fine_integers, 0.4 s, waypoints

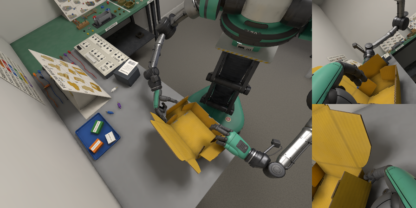R 500 -178 862, -5 89 -45, 91 -14 -39, 96, tips 15 -8 124, 23 106 124, 7 104 125, -10 40 66, -21 39 59. L 508 55 882, -14 -70 -71, 15 69 -71, 70, tips 18 -3 125, 23 -88 126, 6 -87 125, -10 -40 62, -21 -39 56. Base. Camera 786 -2 1559, -36 -34 -87, -52 84 -12
49956,-17795,86246,-17455,-11694,-6566,9600,1509,-827,12351,2311,10566,12425,665,10436,12494,-996,3979,6580,-2100,3872,5907,50777,5497,88201,-2946,-28251,11747,6983,1751,-279,12457,2331,-8795,12567,626,-8731,12524,-953,-4008,6220,-2058,-3947,5613,0,0,0

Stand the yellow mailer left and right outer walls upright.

49813,-17410,86075,-17355,-11721,-6457,8225,1512,-475,12401,2449,9912,12631,567,10159,12590,-1005,3999,6516,-2137,3801,5842,50518,4049,86948,-3019,-28940,10224,5411,1563,-1064,12527,2330,-8857,12566,626,-8736,12535,-1050,-4107,5964,-2155,-4065,5412,0,0,0
